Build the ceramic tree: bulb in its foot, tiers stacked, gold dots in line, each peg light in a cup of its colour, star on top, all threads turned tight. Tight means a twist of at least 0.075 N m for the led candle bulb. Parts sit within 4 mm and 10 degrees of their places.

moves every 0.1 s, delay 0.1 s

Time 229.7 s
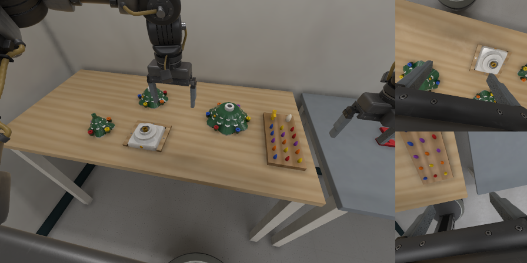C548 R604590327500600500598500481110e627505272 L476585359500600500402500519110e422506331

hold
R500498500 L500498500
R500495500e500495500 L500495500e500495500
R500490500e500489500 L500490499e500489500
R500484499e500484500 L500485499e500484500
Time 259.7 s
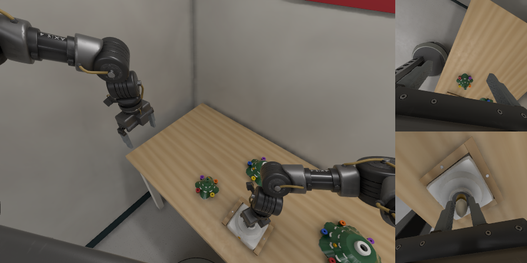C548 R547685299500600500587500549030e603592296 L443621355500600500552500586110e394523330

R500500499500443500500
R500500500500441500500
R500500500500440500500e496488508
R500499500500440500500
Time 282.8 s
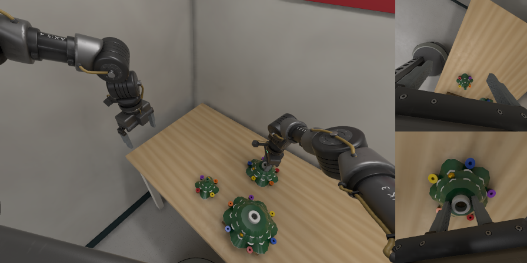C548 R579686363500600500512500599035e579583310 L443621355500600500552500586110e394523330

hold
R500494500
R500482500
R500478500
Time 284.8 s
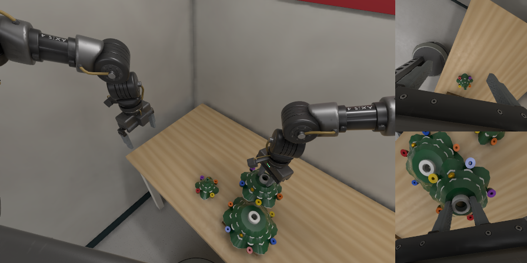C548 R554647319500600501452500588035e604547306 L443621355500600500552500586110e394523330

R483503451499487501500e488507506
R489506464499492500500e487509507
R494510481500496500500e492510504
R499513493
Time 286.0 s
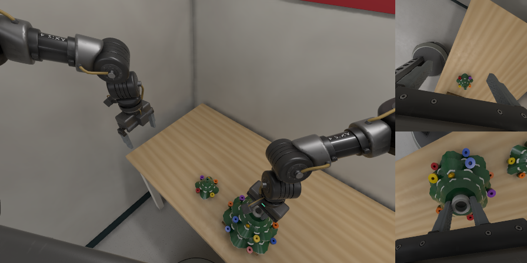C548 R547658300500600500438500578035e600559309 L443621355500600500552500586110e394523330

hold
hold
R500504500500500500523
hold
hold
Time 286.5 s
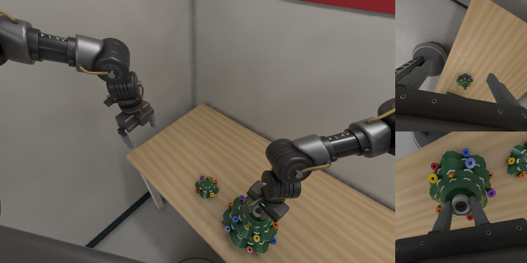C548 R547658300500600500438500578036e600559309 L443621356500600500552500586110e394523331

hold
hold
R502503498
R502495498
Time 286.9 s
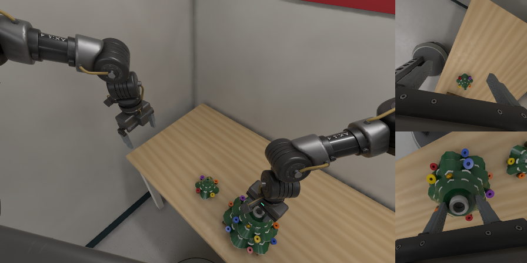C548 R547658300500600500438500578058e600559308 L443621355500600500552500586110e395523330

R502481498
R495472504
R485475512
R472484522500500500495
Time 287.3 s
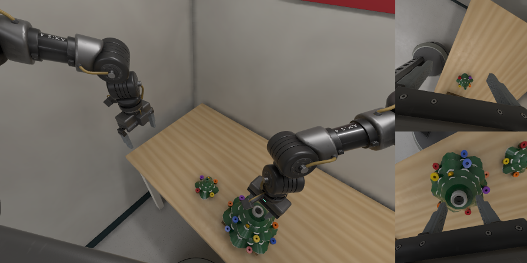C548 R544649302500600501438499578058e597551310 L443621355500600500552500586110e394523331

R460493533e463490514
R455505539500500500492
R455518541
R458529539500500500497
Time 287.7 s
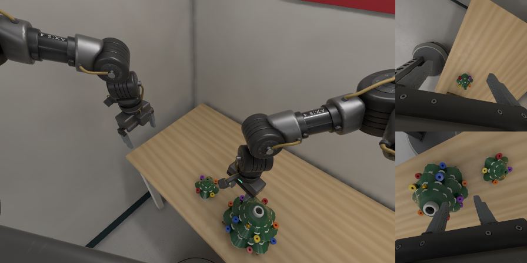C548 R526651318500600500438500578050e580552315 L443621355500600500552500586110e394523330

R463536538
R466540538
R469542538
R474538534
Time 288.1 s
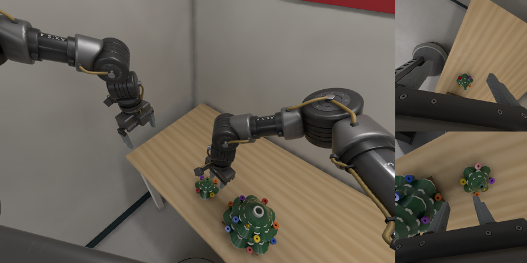C548 R511667334500600499438500578047e559565317 L443621355500600500552500586110e394523330

R481531526
R489521517
hold
R501502501
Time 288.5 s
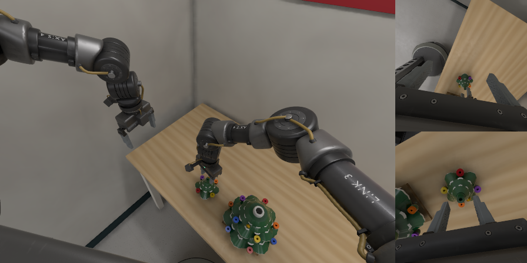C548 R505676342500600500438500578047e549572314 L443621355500600500552500586110e395523330

hold
hold
hold
R500512500
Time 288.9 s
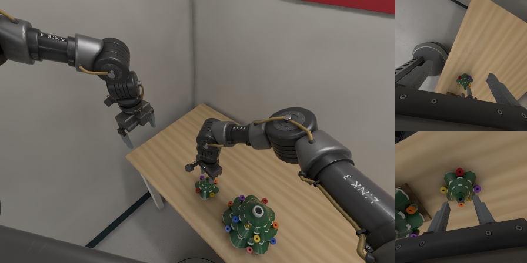C548 R505676342500600500438500578047e548572315 L443621355500600500552500586110e394523330

R501523499500500499500
R502520499
R501512499
R500506499
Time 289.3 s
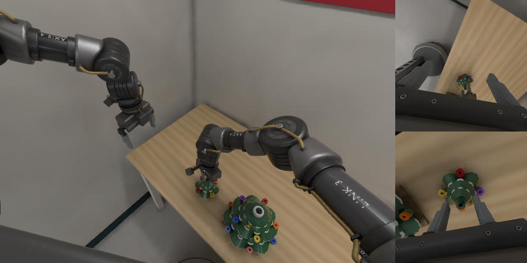C548 R506684342501600500438500578047e546578313 L443621355500600500552500586110e394523330

hold
hold
R500499501500500500461
hold
hold
